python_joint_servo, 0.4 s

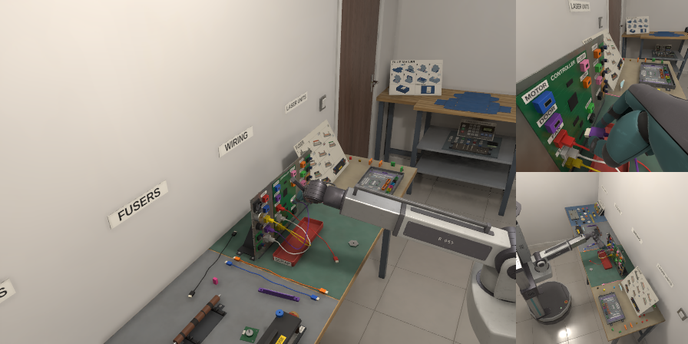R joints 1 101 165 -46 -74 117, 798 -154 1078, 63 -14 -76, -20 -98 1, 0, tips 17 35 122, 16 62 122, 7 33 73, -8 30 65, -17 31 58. Torso joints 601. Base. Camera 411 1176 1964, 34 -81 -47, -94 -35 -6
arm.servo_j([0.026, 1.757, 0.165, -0.798, -1.287, 2.034])
arm.gripper.move(0.000)
arm.move_thumb(0.017, 0.035, 0.122)
arm.move_index(0.016, 0.062, 0.122)
arm.move_middle(0.007, 0.033, 0.073)
arm.move_ring(-0.008, 0.030, 0.065)
arm.move_little(-0.017, 0.031, 0.058)
torso.move(0.601)
base.move(0.000, 0.000, 0.000)

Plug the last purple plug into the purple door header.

arm.servo_j([0.038, 1.740, 0.200, -0.797, -1.267, 2.038])
arm.move_thumb(0.018, 0.045, 0.119)
arm.move_index(0.017, 0.053, 0.120)
arm.move_middle(0.007, 0.033, 0.071)
arm.move_ring(-0.009, 0.030, 0.064)
arm.move_little(-0.016, 0.031, 0.058)
